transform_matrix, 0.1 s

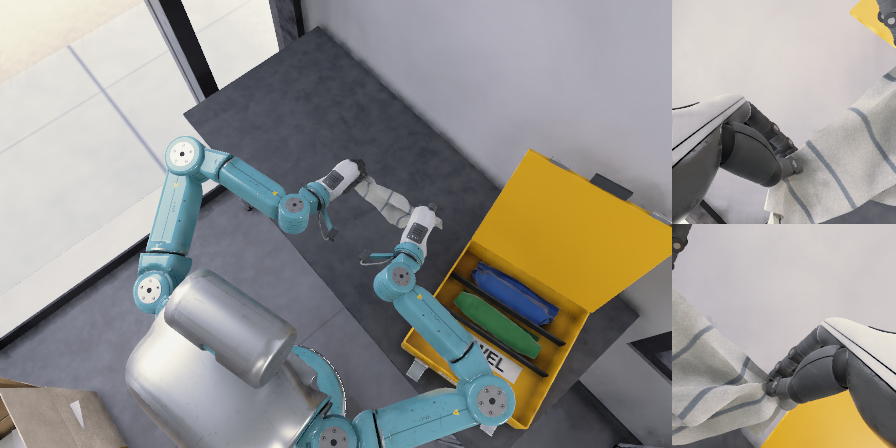R 584 -111 341, 62 9 -78, 77 11 62, 0, tips 16 38 126, 21 51 126, 6 52 126. L 579 74 341, 62 -5 -78, -78 6 -63, 0, tips 16 -35 124, 21 -50 126, 7 -47 125. Base. Camera 138 -251 1339, 28 27 -92, 62 -79 -4
right matrix: -0.142 0.774 0.617 0.584 0.990 0.110 0.091 -0.111 0.003 0.623 -0.782 0.341; gripper: 0.000; thumb: 0.016 0.038 0.126; index: 0.021 0.051 0.126; middle: 0.006 0.052 0.126
left matrix: -0.080 -0.778 0.623 0.579 -0.997 0.064 -0.047 0.074 -0.003 -0.625 -0.780 0.341; gripper: 0.000; thumb: 0.016 -0.035 0.124; index: 0.021 -0.050 0.126; middle: 0.007 -0.047 0.125
base: 0.000 0.000 0.000

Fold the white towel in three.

right matrix: -0.142 0.746 0.650 0.590 0.990 0.107 0.094 -0.110 0.000 0.657 -0.754 0.342; thumb: 0.019 0.073 0.110; index: 0.019 0.028 0.115; middle: 0.005 0.040 0.120
left matrix: -0.080 -0.750 0.656 0.585 -0.997 0.059 -0.054 0.074 0.002 -0.658 -0.753 0.342; thumb: 0.019 -0.066 0.111; index: 0.019 -0.029 0.115; middle: 0.005 -0.037 0.119
